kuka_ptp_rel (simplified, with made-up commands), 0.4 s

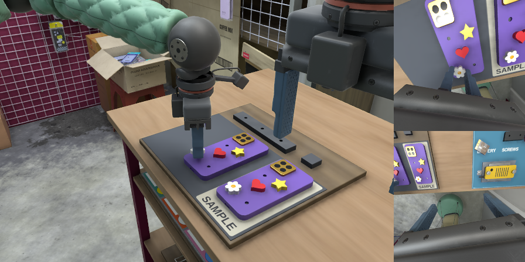R joints -17 134 26 119 128 -73 40, 615 -334 244, 0 0 -100, 0 -100 0, 110. L joints 103 27 -101 107 100 -82 40, 699 -26 52, -1 0 -100, -62 -79 0, 25. Torso joints 540. Camera 352 -451 426, 54 66 -52, 76 -65 -3

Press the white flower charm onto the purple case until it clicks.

L: PTP_REL {A1 -0.52, A2 -0.02, A3 -0.23, A4 0.09, A5 -0.61, A6 0.34, A7 0.15}
L: GRIP(0.0)
